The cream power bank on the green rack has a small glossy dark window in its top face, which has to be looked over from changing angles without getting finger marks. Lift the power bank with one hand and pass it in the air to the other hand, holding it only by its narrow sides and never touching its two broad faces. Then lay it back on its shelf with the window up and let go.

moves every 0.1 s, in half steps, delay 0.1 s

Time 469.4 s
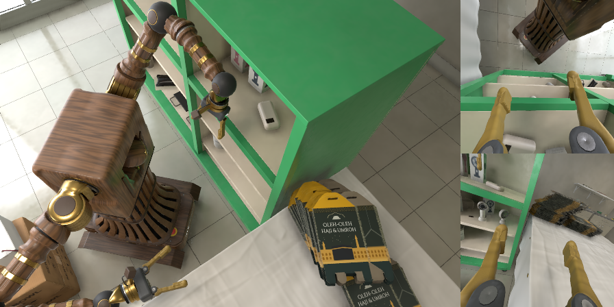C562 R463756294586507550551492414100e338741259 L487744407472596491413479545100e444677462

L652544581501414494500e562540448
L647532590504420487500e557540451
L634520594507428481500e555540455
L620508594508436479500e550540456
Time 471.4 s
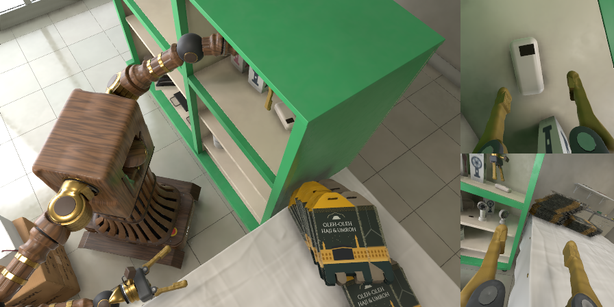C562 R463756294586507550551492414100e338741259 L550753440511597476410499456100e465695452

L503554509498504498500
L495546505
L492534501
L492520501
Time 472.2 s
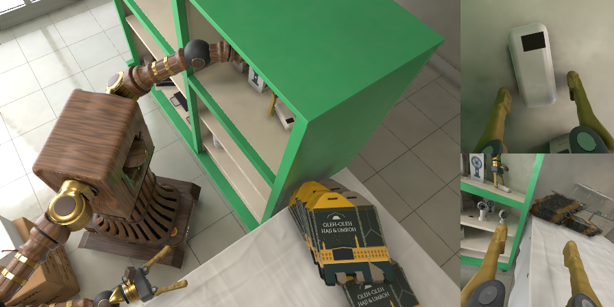C562 R463756294586507550551492414100e338741259 L553765442511596475409499458100e468701454

L492498501500500500460
L492498501500500498462
hold
hold
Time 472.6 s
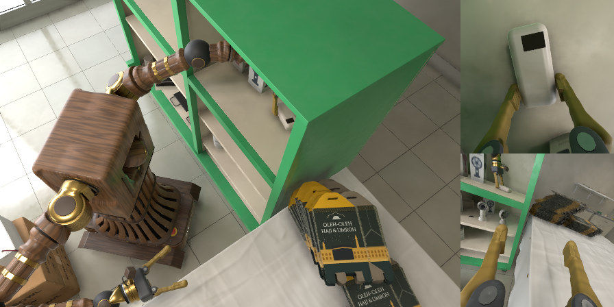C562 R463756294586507550551492414100e338741259 L553765442511596475409499458061e468701454

hold
hold
R507492517498492502500 L491478494500498500500
R517486540496484501500 L484458485500500500500
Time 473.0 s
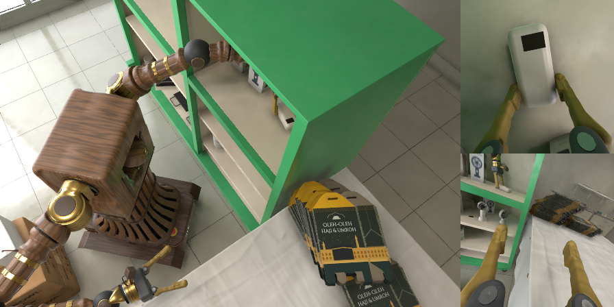C562 R463756294586507550551492414100e338741259 L553765442511596475409500458061e468701454

R531476566493474503500 L466444464500508500500
R541470582493466505500 L441446445500518500500
R546464595491460507500 L419456429500528500500
R550462600491458507500 L408468421500534500500
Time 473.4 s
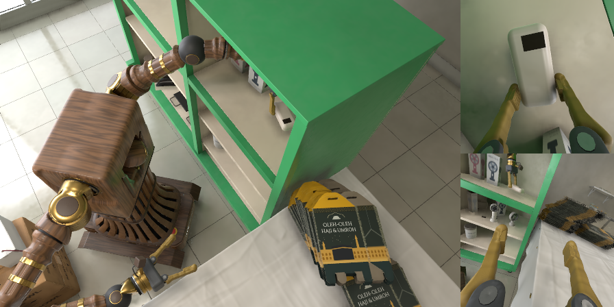C562 R469752305577511563564490424100e348738254 L548757435510596475407500463061e465695451

R549462602490458508500 L403476418500536502500
R547464604488460508500 L399478415498536502500
R545464603486460512500 L399480417498534502500
R542466607483462513500 L397480417496532501500
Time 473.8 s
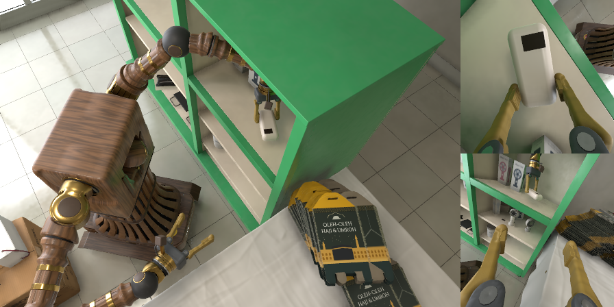C562 R479745325555520581584489446100e378743249 L530752419504596473401500485061e451680446

R538466606479464515500 L397480417496530501500
R534470607477466514500 L397478417496526501500
R530470607475468516500e665474553 L396478419494522501500
R526472606475470518500e657468566 L396480419492518501500
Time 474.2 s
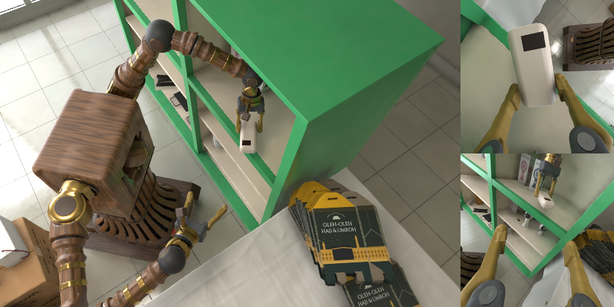C562 R485740343534535587594492467100e405741254 L513749405500596471400500501061e440672443

R521474603473474518500 L400480424491514503500
R516478596473476518500 L407482429491512503500e480492486
R511482577475482514500 L424484444493510503500e492498488
R508486558482486511500 L444488458e503502492
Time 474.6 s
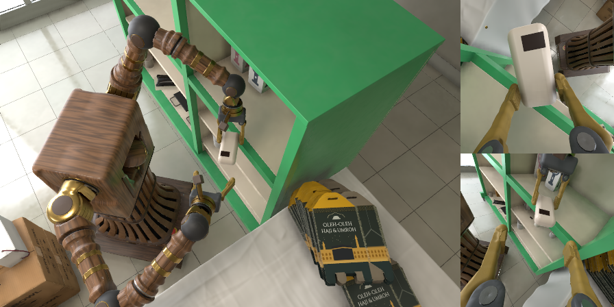C562 R489736360516552584598498483100e425732266 L497747393497595468400500509061e430668441

R504490533 L468492476496504501500e516508491
R499494516496496501500 Le524512492
R497498506498500500500
L496496499
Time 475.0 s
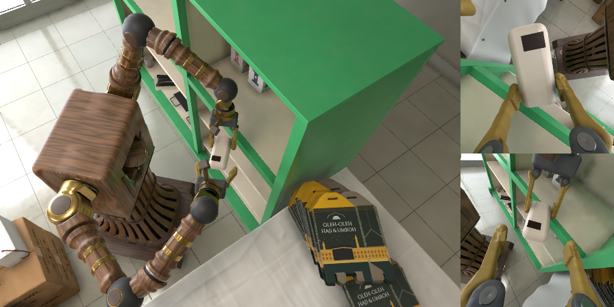C562 R490735364511556582599500486100e430729270 L494746390496594466401499511061e429667441

hold
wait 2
R496496499
hold
hold
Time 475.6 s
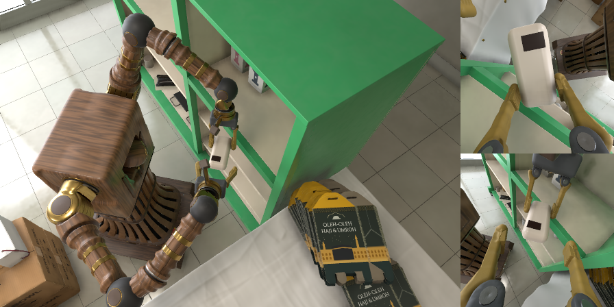C562 R490735364512556582599500486100e430729270 L494746390495594466401499511061e429667441

R497510520500502500500
R499524540500504500500
R500536557500506500500
R502536557e535516530
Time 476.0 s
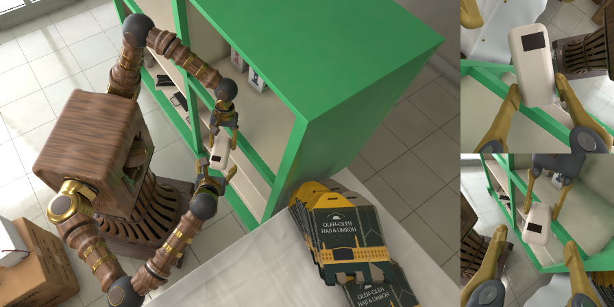C562 R490738368513556582599500484100e430729271 L494746390495594466401499511061e429667441

R502532549e535520530
R503526539
R502516525
hold
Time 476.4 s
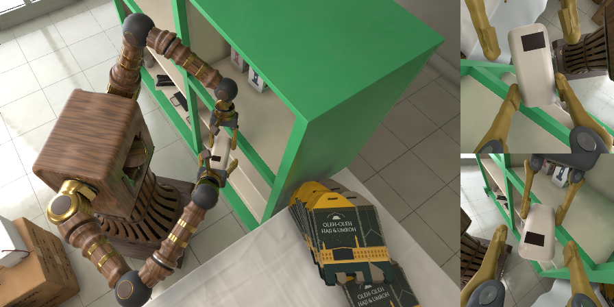C562 R491744377514556582599500483100e435730275 L494746390495594466401499511061e429667441

hold
R496498501500502500460
R496498501500500500460
R496498501500500500460
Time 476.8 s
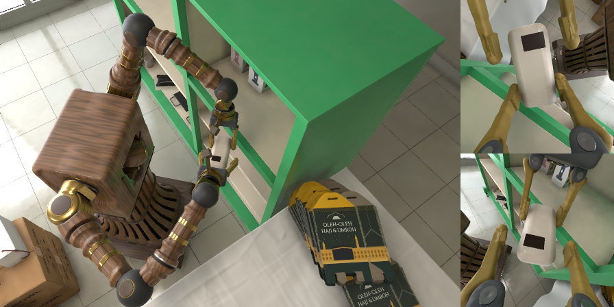C562 R491744377514556582598500482090e435730275 L494746390495594466401499511061e429667441

R498498502500500500460
R498498502500500500476
hold
hold
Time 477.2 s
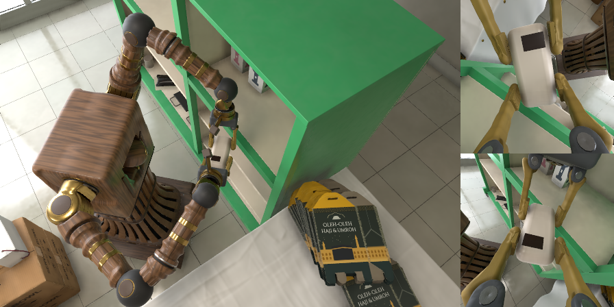C562 R491744377514556582598500483060e435730275 L493746390495594466401499511061e429667441

hold
L498498500500498498532
hold
hold
L496500501500500500500
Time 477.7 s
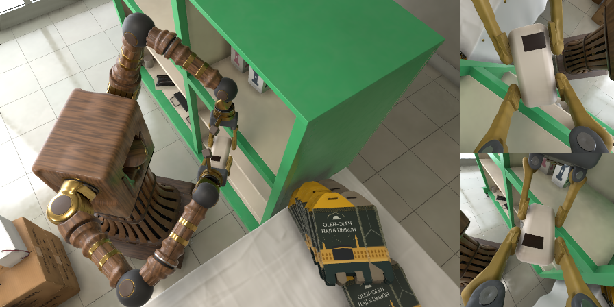C562 R491744377514556582599500483059e435730275 L494746390496594466401499511071e428667441

hold
hold
L497490504
L498472510
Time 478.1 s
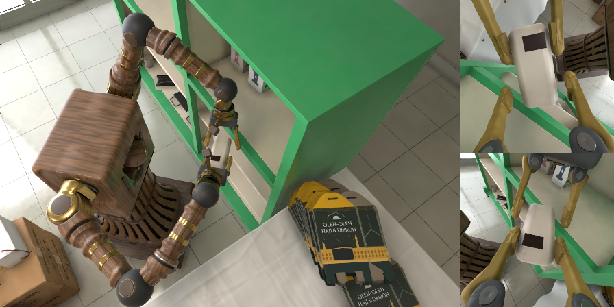C562 R491744377514556582599500483059e435730275 L493746390496594466401499511093e428667441

R505502509500502498500 L498452522500500500507
R518508523502504498500 L494434535
R537518543502506498500 L485438550500500500506
R556526561504508499500e554524562 L475458563
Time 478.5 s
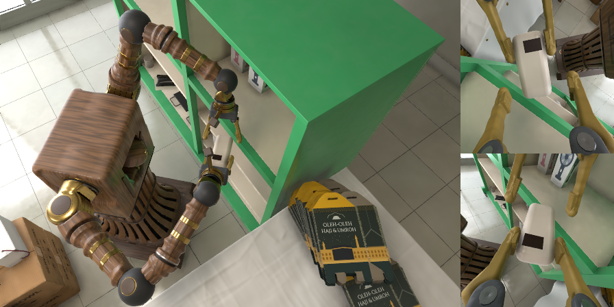C562 R493745379515556582598500482059e436730276 L493738394496594466401499511100e426666443

R568532575504510499500e563526580 L469482562
R577534584504512499500e565530591 L470500554
R580530587505512497500e562528598 L478504535
R582528589505514497500e560526608 L487504518
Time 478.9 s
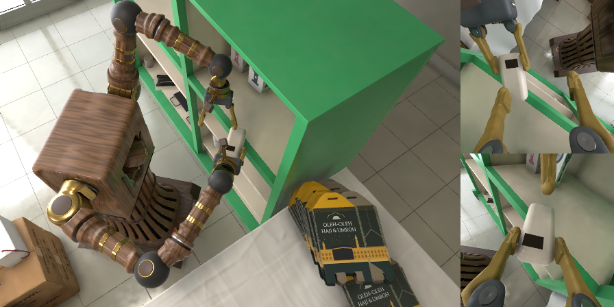C562 R507751394520554582597500476059e447732291 L489735404496594466401500511100e419663451

R584524588505516497500e552524610
R586516590505518497500e545522617
R586510588505518497500e543522629 L496498501
R586504588503518496500e535520640
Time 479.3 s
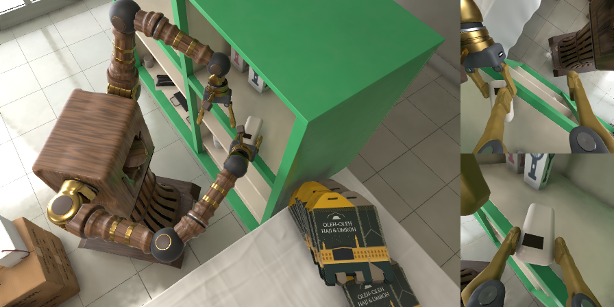C562 R522755409528552581595500468059e454733309 L488736405496594466401499511100e418664451

R581504583503518496500e522522640
R572512577503518496500
R553522560502514498500
R530532538502510498500
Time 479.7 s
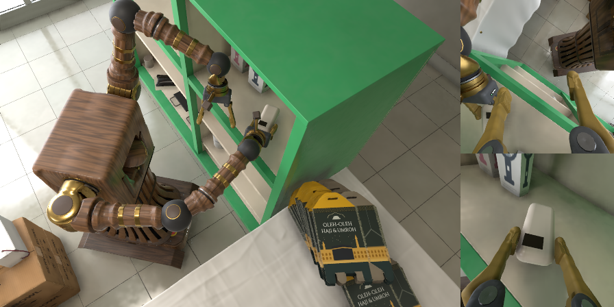C562 R536758423535551579591500459059e457735330 L488736405496594466401499511100e418664451

R509534518
R499528506
R494516501
R492504499
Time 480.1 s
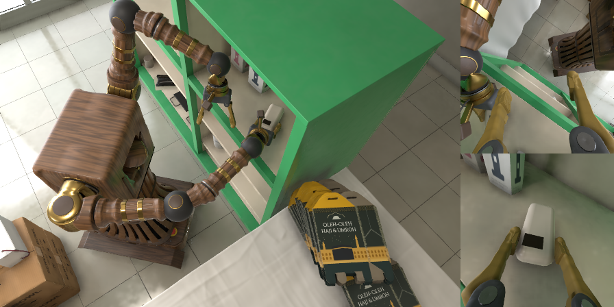C562 R538763425537550578590500457059e457737334 L488736405496594466401499511100e418664451

hold
hold
hold
R492496499500500500531
hold
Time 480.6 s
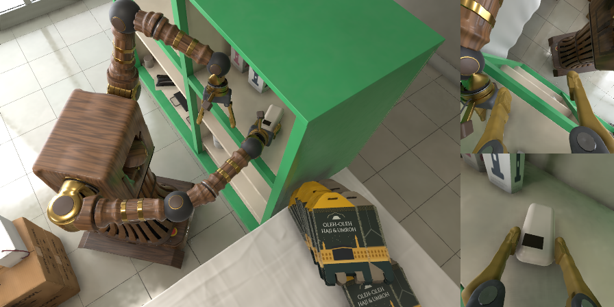C562 R538764425537550578590500457059e457738334 L488736405496594466401499511100e418664451

hold
hold
hold
hold
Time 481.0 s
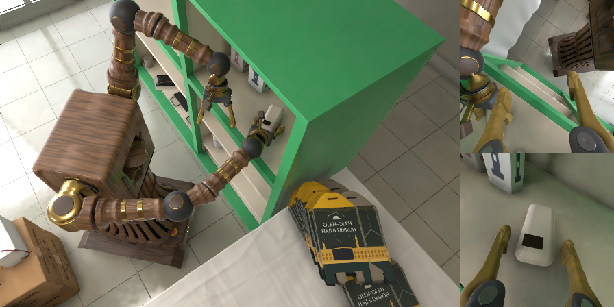C562 R538763425537550578590500457091e457738334 L488736405496594466401499511100e418664451

R488492488
R480480472
R470468450
R461458432e497492424
R452454416498500498504e492494407
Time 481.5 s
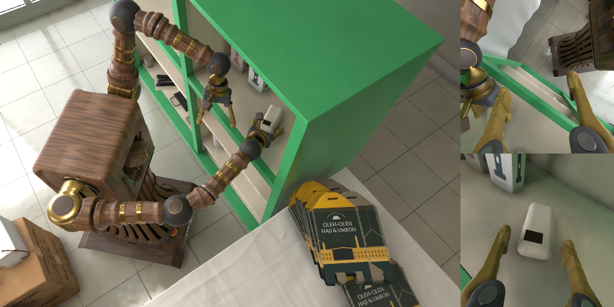C562 R536761422537550578590500457091e457736328 L488736405496594466401499511100e418664451

R445452407e481488397
R442456403500500500507e475490398
R439460404e470492403
R445466417e473500422
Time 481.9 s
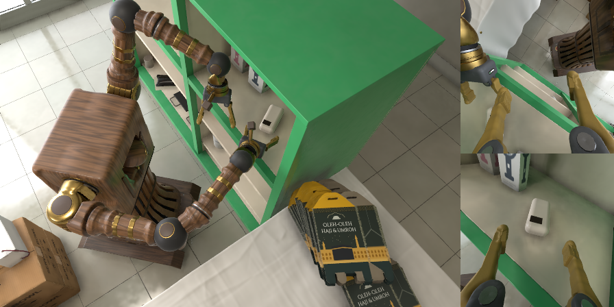C562 R529754407538550578590499457098e454731309 L488736405495594466401499511100e419663451

R456474436e477504443
R470484460e491516472
R483492479e499518492
hold
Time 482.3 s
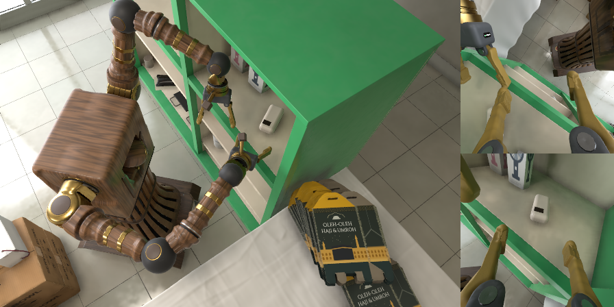C562 R521749394538549578590500457098e448728295 L488736405496594466401499511100e418663451

hold
R496498501
hold
hold
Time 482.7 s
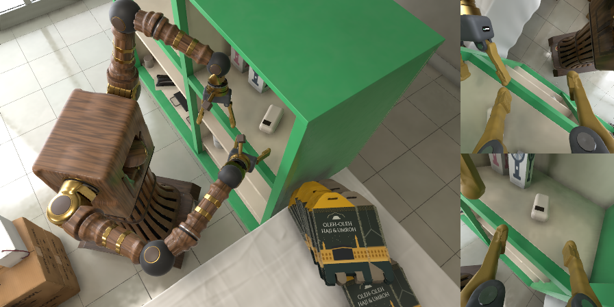C562 R521749393537550578590500457098e448728294 L488736405496594466401499511100e418664451

hold
hold
hold
hold
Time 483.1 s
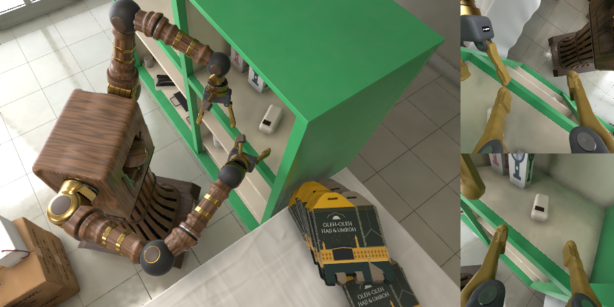C562 R521749393537550578590500457098e448728294 L488736405496594466401499511100e418664451

hold
hold
hold
hold
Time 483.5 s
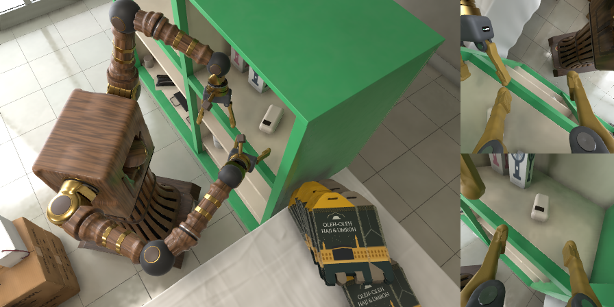C562 R521749393537550578590500457098e448728294 L488736405496594466401499511100e418664451

done
